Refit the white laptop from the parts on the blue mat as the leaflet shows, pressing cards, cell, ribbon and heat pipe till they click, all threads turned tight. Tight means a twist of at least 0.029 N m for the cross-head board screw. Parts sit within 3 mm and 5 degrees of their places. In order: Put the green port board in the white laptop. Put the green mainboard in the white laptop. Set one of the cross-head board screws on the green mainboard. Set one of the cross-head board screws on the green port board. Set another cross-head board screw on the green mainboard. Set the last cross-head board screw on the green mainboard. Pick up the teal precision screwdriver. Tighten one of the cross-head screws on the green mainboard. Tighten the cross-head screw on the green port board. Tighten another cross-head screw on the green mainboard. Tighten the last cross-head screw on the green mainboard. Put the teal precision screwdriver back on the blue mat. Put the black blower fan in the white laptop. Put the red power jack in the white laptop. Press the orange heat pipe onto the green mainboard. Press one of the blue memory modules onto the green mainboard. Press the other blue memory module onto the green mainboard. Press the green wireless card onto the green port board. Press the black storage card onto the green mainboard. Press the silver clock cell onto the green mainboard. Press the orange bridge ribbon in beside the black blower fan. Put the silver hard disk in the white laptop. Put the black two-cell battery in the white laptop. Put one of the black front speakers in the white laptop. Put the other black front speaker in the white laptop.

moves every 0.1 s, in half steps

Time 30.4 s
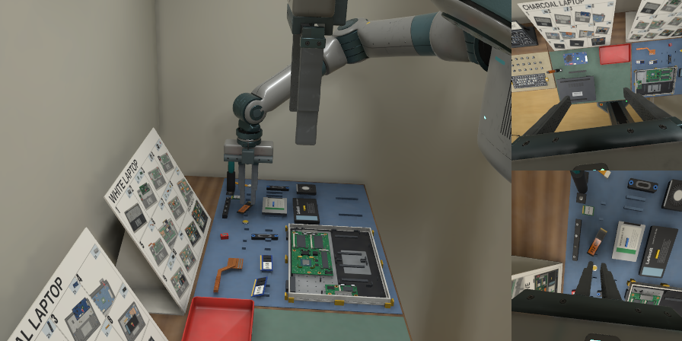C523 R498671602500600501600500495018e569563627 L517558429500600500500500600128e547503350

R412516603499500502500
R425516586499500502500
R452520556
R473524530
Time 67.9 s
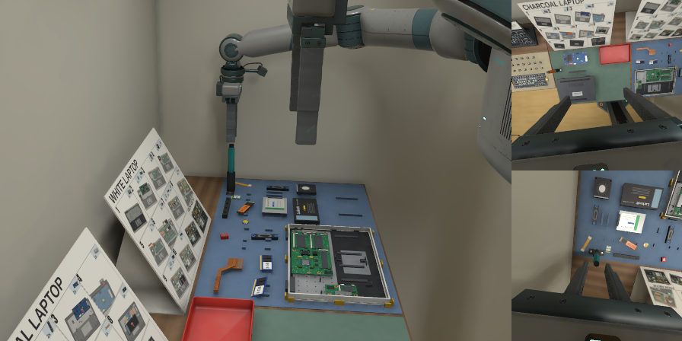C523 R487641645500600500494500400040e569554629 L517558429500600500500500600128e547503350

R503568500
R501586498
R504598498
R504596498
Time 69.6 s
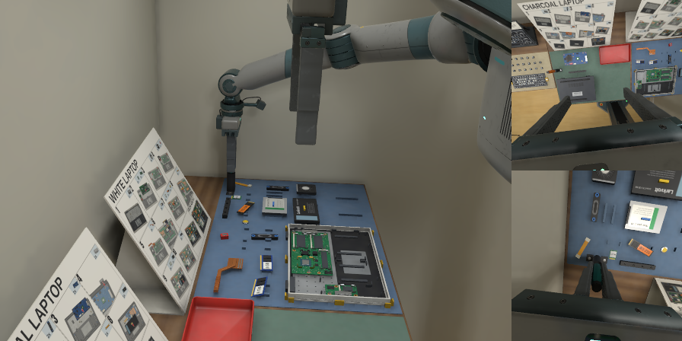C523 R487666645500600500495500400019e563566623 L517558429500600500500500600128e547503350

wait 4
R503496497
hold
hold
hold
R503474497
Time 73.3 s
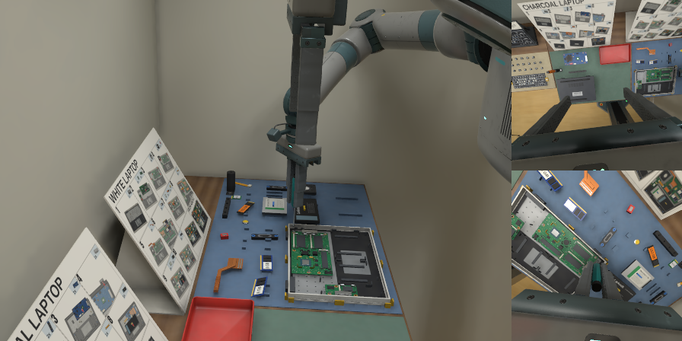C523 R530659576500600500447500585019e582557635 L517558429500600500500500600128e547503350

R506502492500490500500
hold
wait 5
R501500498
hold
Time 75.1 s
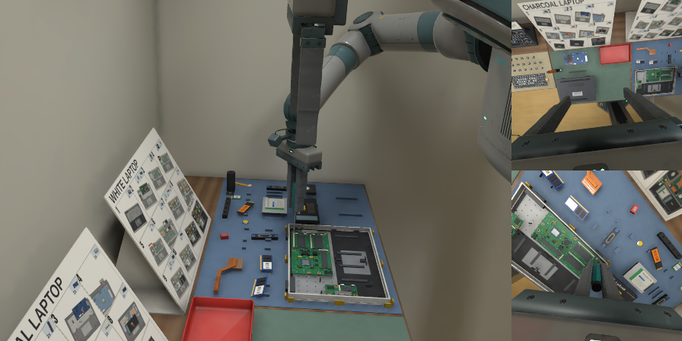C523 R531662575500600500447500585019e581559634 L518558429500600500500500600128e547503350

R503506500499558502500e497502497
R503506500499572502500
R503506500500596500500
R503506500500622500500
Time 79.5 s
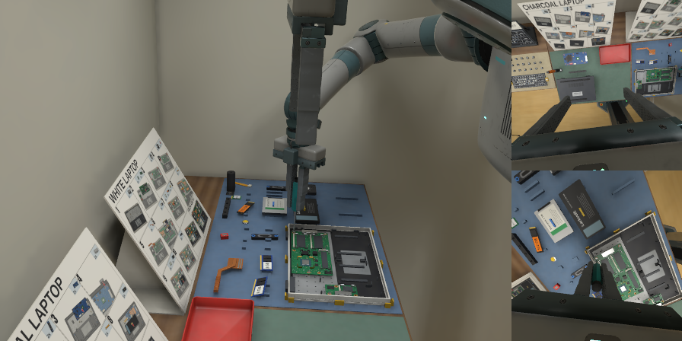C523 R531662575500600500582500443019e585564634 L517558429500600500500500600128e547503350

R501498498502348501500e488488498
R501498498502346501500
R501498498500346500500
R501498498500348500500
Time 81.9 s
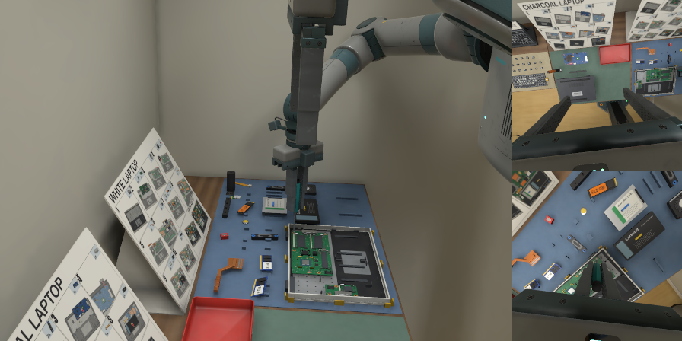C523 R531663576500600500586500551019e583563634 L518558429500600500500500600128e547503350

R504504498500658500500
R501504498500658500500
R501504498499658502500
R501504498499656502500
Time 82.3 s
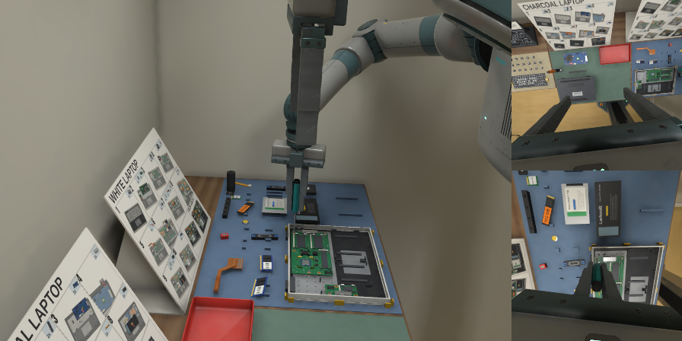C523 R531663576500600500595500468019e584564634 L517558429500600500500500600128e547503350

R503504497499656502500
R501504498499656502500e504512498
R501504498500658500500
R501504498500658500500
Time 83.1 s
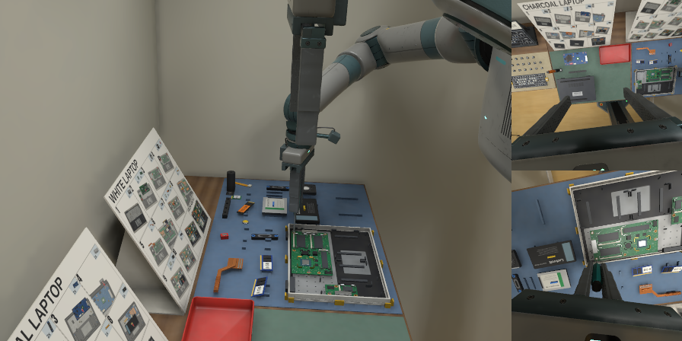C523 R531663575500600500455500411019e586568634 L518558428500600500500500600128e547503350

R501504498499646502500
R501504498500606500500
hold
hold
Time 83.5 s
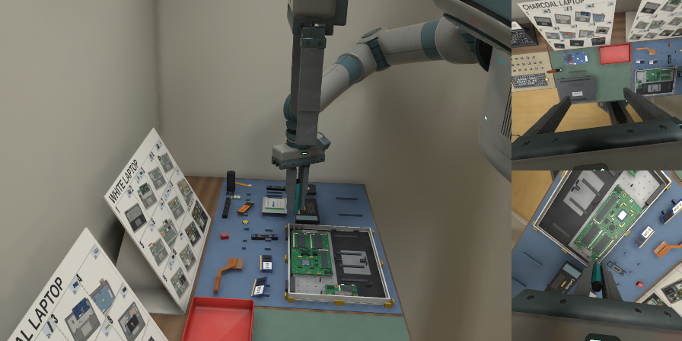C523 R531663575500600500411500455019e587569634 L518558428500600500500500600128e547503350

hold
hold
R503504500499508502500
R503498500499526502500
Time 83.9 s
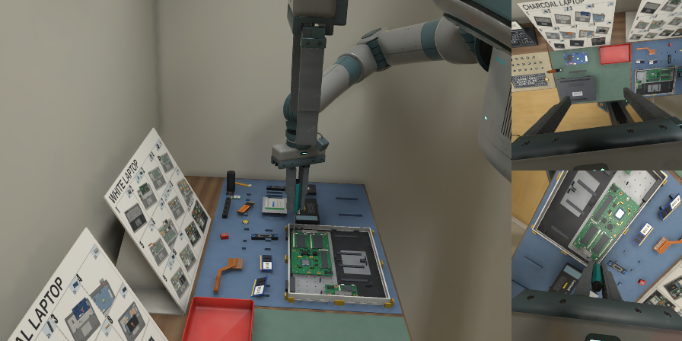C523 R531663575500600500409500458019e587570634 L518558429500600500500500600128e547503350

R503492500499538502500
R503490500500498500500
R503490500500436500500e493490499
R503494500502384501500e488488498
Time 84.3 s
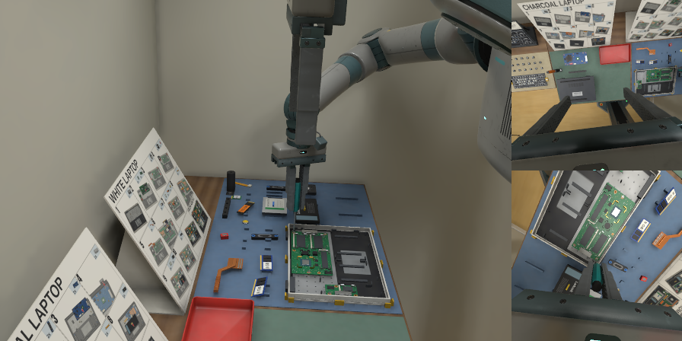C523 R531662575500600500406500465019e588569634 L517558429500600500500500600128e547503350

R503496497502360501500
R501498498500352500500
R501498498500348500500
R503498500500348500500
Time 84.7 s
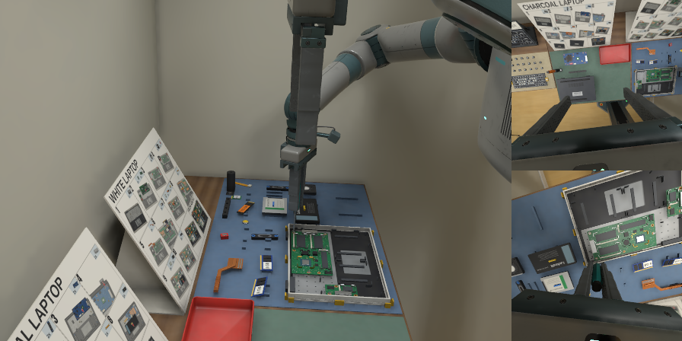C523 R531662575500600500456500410019e587567634 L517558429500600500500500600128e547503350

R503498500500348500500e490488500
R503496500502348501500
R501496498502348501500
R501498498502346501500
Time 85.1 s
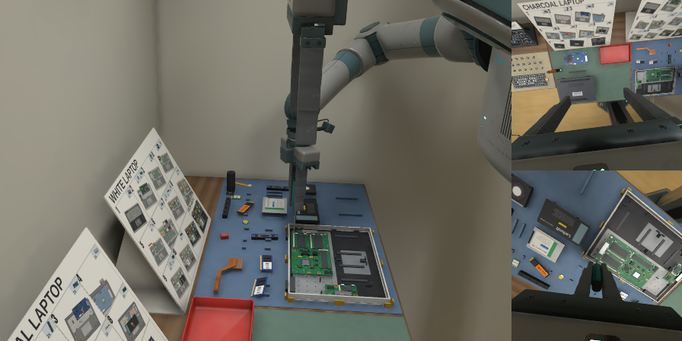C523 R531662576500600500547500412019e586565634 L517558429500600500500500600128e547503350

R501498498500346500500
R501498498500346500500e487488497
R500498500500348500500
R500498500500348500500
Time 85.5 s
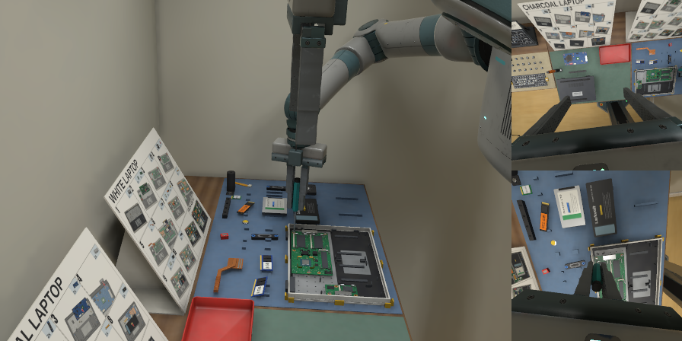C523 R531662575500600500595500467019e585563634 L517558429500600500500500600128e547503350

R501498498500348500500
R501498498500348500500
R501498498500348500500
R501498498500348500500e488488498
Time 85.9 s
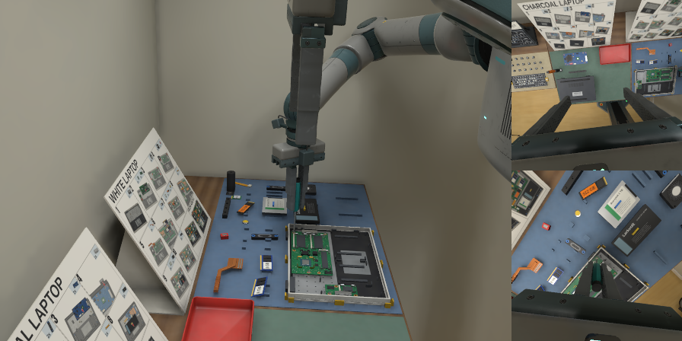C523 R531662576500600500582500558019e584562634 L517558429500600500500500600128e547503350

R501496498499346502500
R501496498500346500500
R503496497500346500500
R503498497500350500500
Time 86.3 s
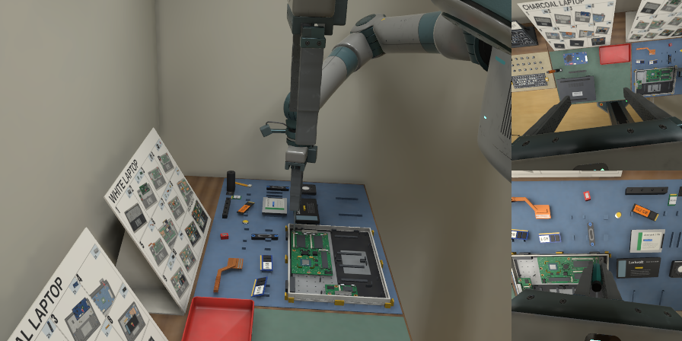C523 R531662576500600500510500599019e582560634 L517558429500600500500500600128e547503350

R503504497500368500500
R501510498500396500500e487492497
R501510498500450500500e490498497
R503506500500504500500e494500498
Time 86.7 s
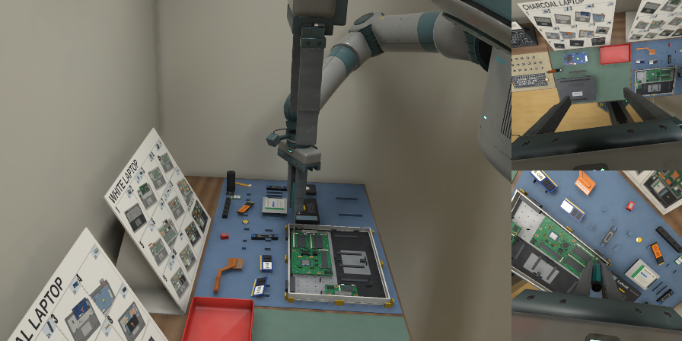C523 R531663575500600500451500587019e581559634 L518558429500600500500500600128e547503350

R503504500500544500500
R503504500499566502500
R503504500499594502500
R503504500500622500500
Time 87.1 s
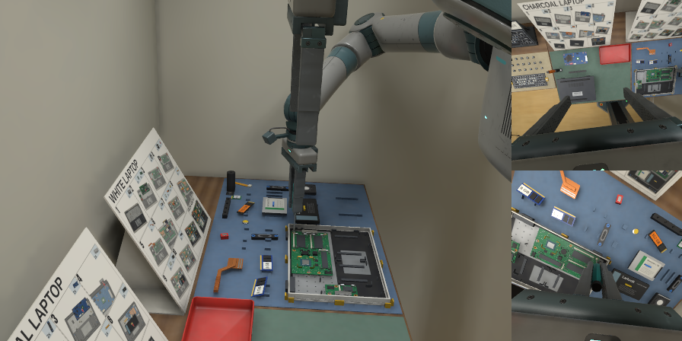C523 R531663575500600500478500598019e582560634 L518558428500600500500500600128e547503350

R503504500500642500500
R503504500500652500500
R503504500500656500500e503510500
R503504500500656500500
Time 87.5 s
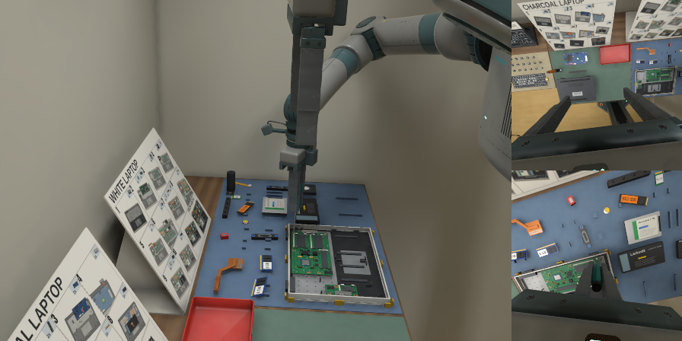C523 R531663576500600500554500584019e583562634 L518558429500600500500500600128e547503350

R503504500500656500500
R503504500500656500500
R503504500500658500500
R503504500500658500500
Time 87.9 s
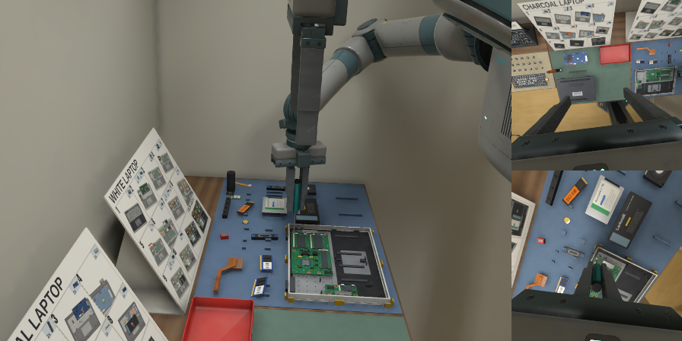C523 R531663576500600500599500514019e584564634 L518558429500600500500500600128e547503350

R504504498500658500500e501510498
R504504498500656500500
R504504498500656500500
R503504497500656500500
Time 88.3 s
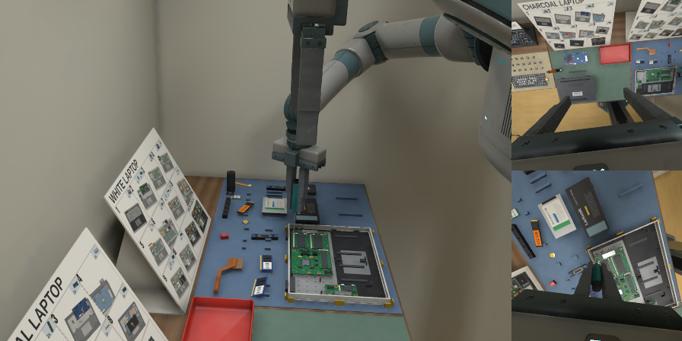C523 R531663576500600500576500435019e585565634 L518558429500600500500500600128e547503350

R501504498500658500500
R501504498500658500500
R501504498499658502500
R501504498499656502500e504512498
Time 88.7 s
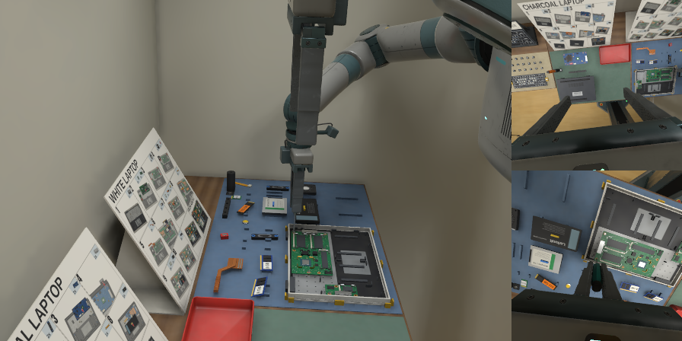C523 R531663575500600500500500400019e586568634 L518558429500600500500500600128e547503350

R501504498499656502500
R501504498500656500500
R501504498500654500500
R501498498500636500500
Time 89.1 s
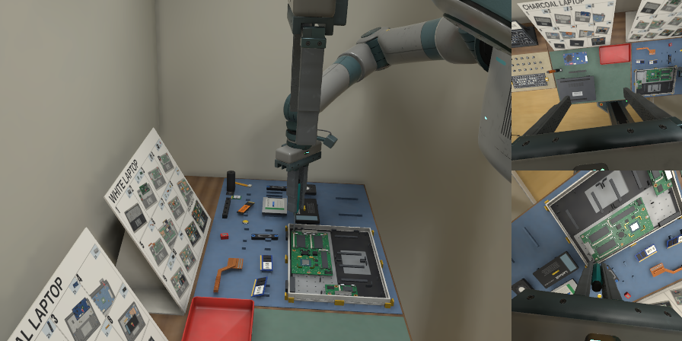C523 R531663575500600500432500426019e587569634 L518558429500600500500500600128e547503350

R503492500499606502500
R503490500499532502500
R503490500500452500500e494490501
R503494500502390501500e490486500
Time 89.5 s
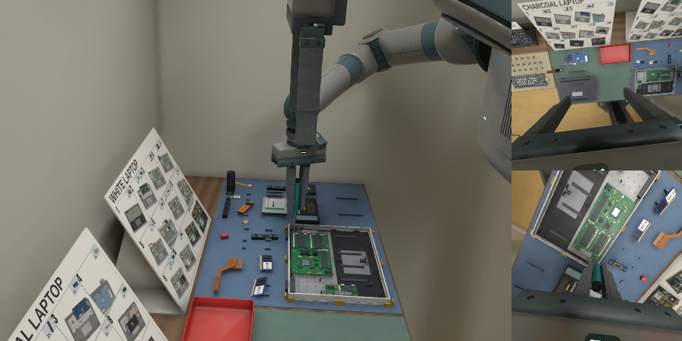C523 R531662575500600499406500465019e588570634 L517558429500600500500500600128e547503350

R501496498502362501500
R501498498500352500500
R501498498500350500500
R503498500500348500500
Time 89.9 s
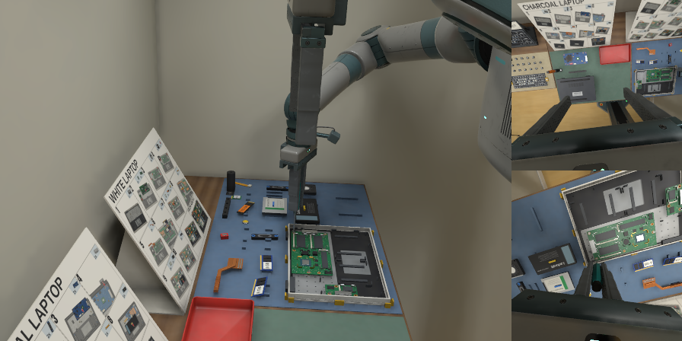C523 R531662575500600500454500411019e587568634 L517558429500600500500500600128e547503350

R503498500500348500500
R503498500500348500500e488490498
R503498500502348501500
R500496500502348501500
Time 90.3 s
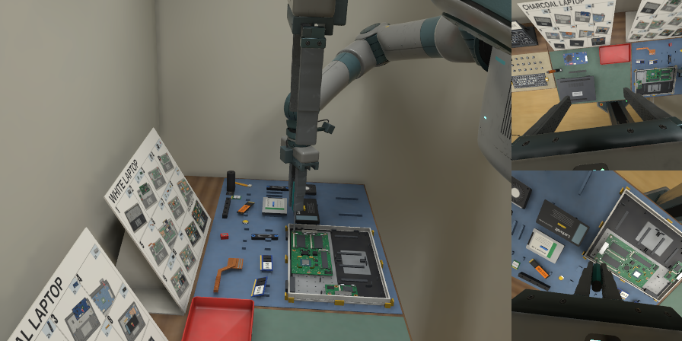C523 R531662576500600500545500411019e586566634 L517558429500600500500500600128e547503350

R501496498502346501500
R501498498500346500500e488488498
R501498498500346500500
R501498498500348500500
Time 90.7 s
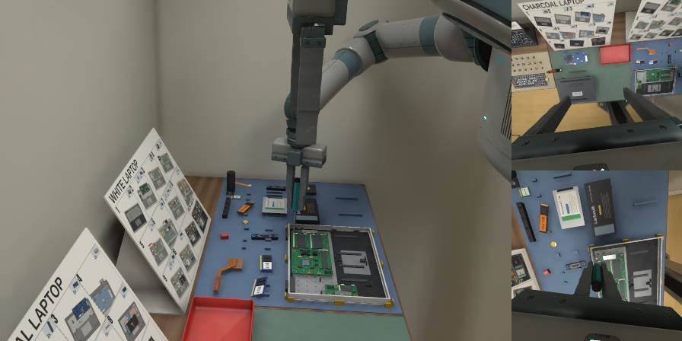C523 R531662576500600500597500475019e585564634 L517558429500600500500500600128e547503350

R501498498500348500500
R501498498500348500500
R501498498500348500500
R501496498500348500500e488488498
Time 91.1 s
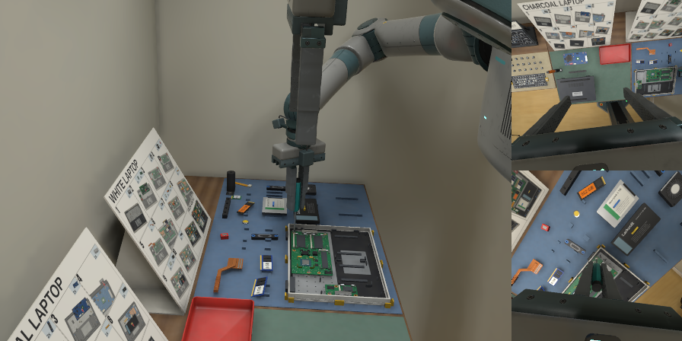C523 R531662576500600500583500556019e584563634 L517558429500600500500500600128e547503350

R501496498500348500500
R503498497500346500500
R503498497500346500500
R501498498499350502500
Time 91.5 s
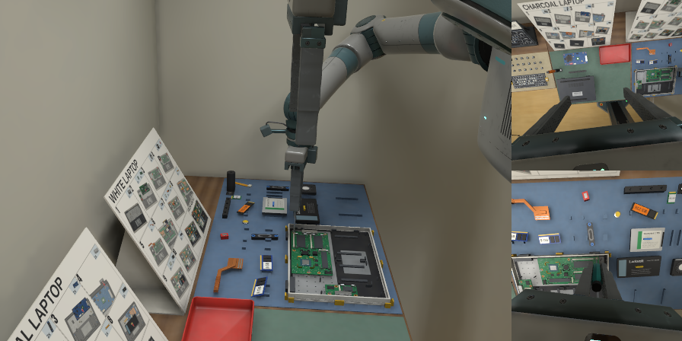C523 R531662575500600500513500599019e583561634 L517558429500600500500500600128e547503350

R501498498500386500500e490486500
R503498500500432500500
R501498498500470500500
hold
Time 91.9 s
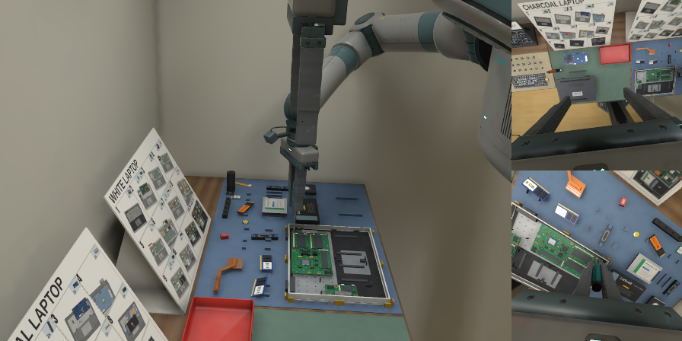C523 R531662575500600500464500593019e582559634 L517558429500600500500500600128e547503350

hold
hold
hold
R503504497500476500500
R503508497500458500500
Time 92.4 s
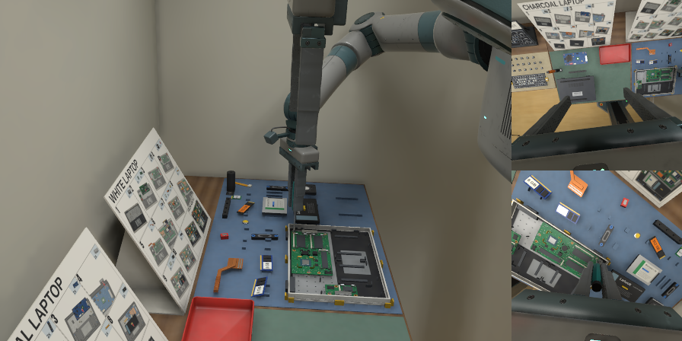C523 R531662575500600500460500592019e582559634 L517558429500600500500500600128e547503350

R503510497500478500500
R503506500500516500500
R503504500500548500500
R503504500500568500500
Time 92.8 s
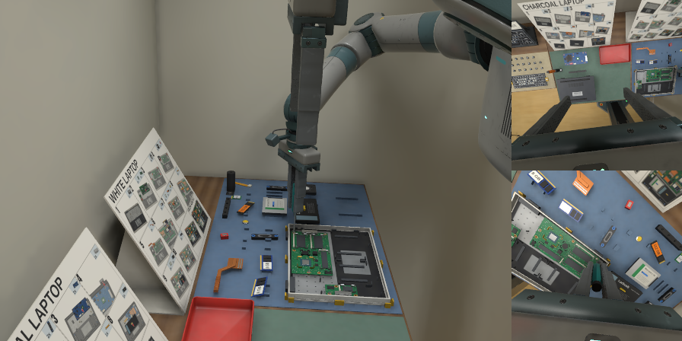C523 R531663575500600500455500590019e581560634 L518558429500600500500500600128e547503350

R503504500500596500500
R503504500500622500500
R503504500500642500500
R503504500500652500500
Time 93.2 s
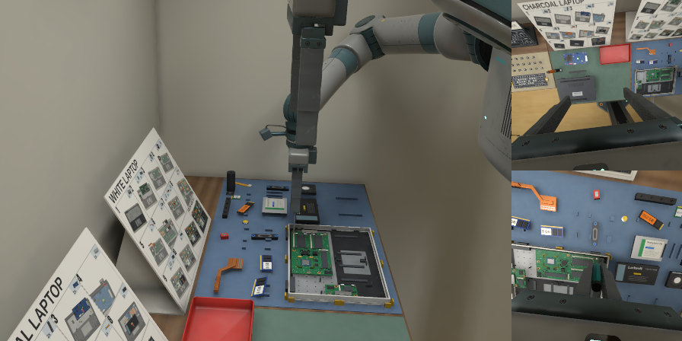C523 R531663575500600500517500599019e582562634 L517558429500600500500500600128e547503350

R503504500500656500500e503510500
R503504500500656503500
R503504500502656501500
R504504498502656501500
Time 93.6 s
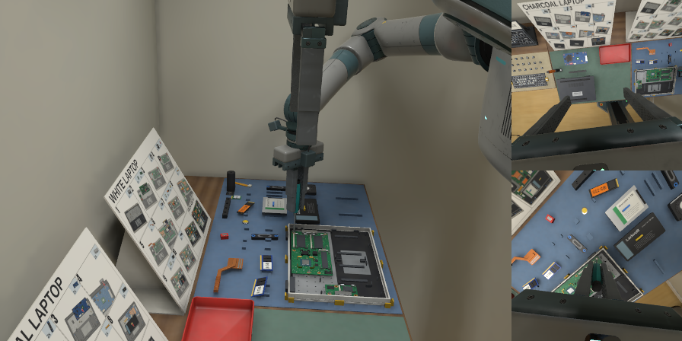C523 R531663576500600500585500552019e583563634 L518558428500600500500500600128e547503350

R503504500500656500500
R503504500499656502500
R503504500499656502500e504512498
R504504498499658502500
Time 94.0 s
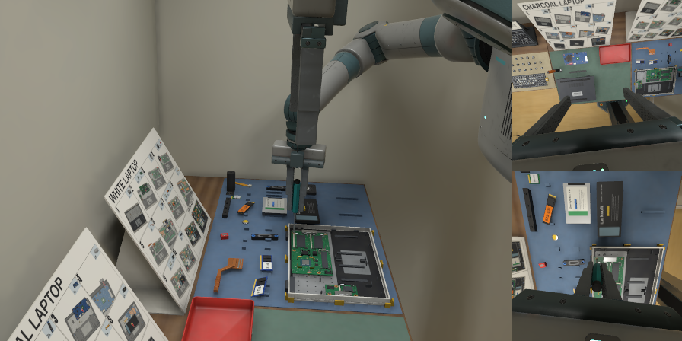C523 R531663576500600500595500470019e585565634 L518558429500600500500500600128e547503350

R504504498500658500500
R501504498500656500500
R501504498500656500500
R501504498500656500500e501510498
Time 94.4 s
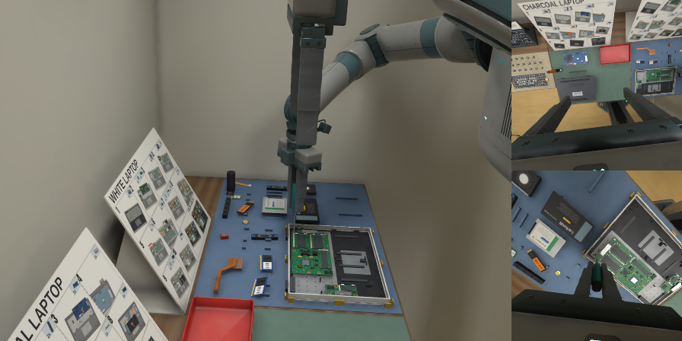C523 R531663575500600500540500408019e586567634 L517558428500600500500500600128e547503350

R501504498499656502500
R501504498499656502500
R501504498499656502500
R501504498500656500500
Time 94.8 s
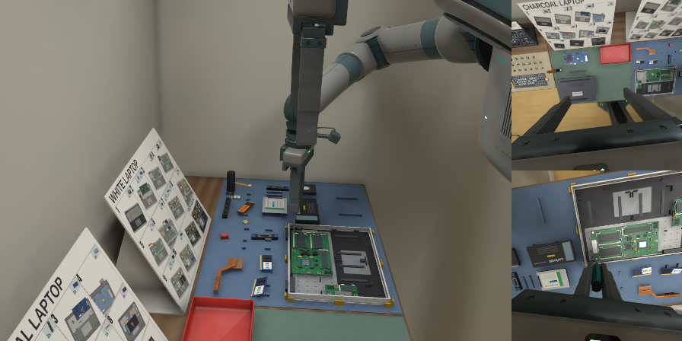C523 R531663575500600500467500406019e587569634 L518558429500600500500500600128e547503350

R501504498500654500500
R501498498500634500500
R503492500500600503500
R503490500500522503500e499494502
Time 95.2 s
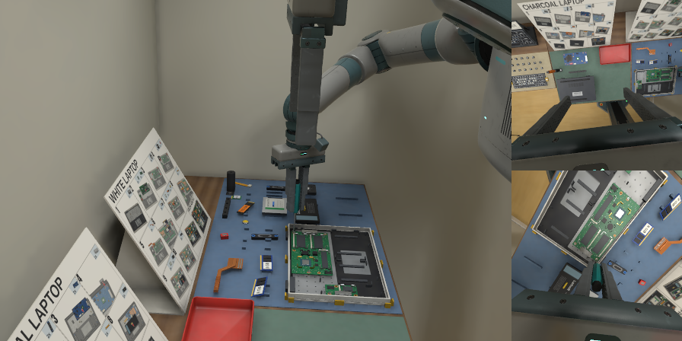C523 R531663575500600500407500463019e588571634 L517558429500600500500500600128e547503350

R503490500500444500500
R503494500500386500500
R503496497500360500500
R504498498500352500500
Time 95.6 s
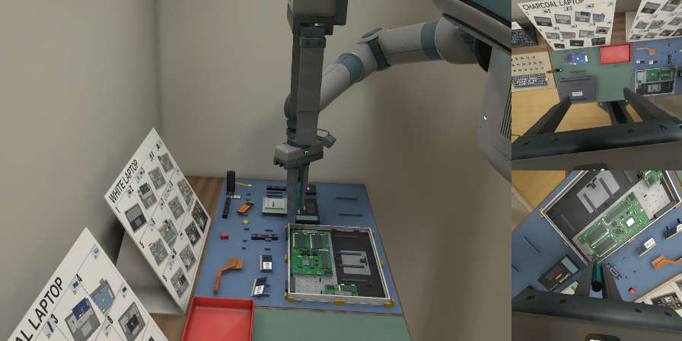C523 R531662575500600500431500428019e587569634 L517558429500600500500500600128e547503350

R503498500500350500500
R503498500500348500500e488486498
R501498498500348500500
R501496498500348500500
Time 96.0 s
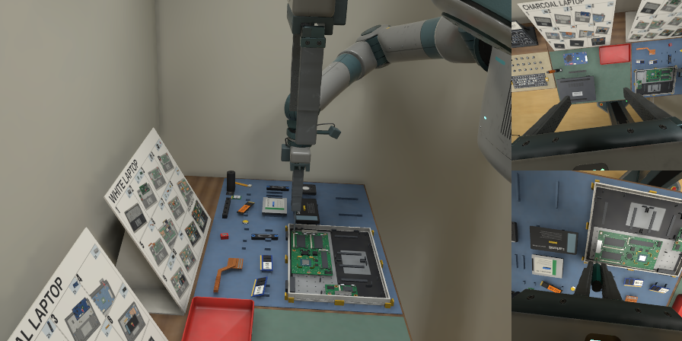C523 R531662575500600500507500400019e587567634 L517558429500600500500500600128e547503350

R503498500500348500500
R500498500502348501500
R502498501502348501500
R500496500502346501500
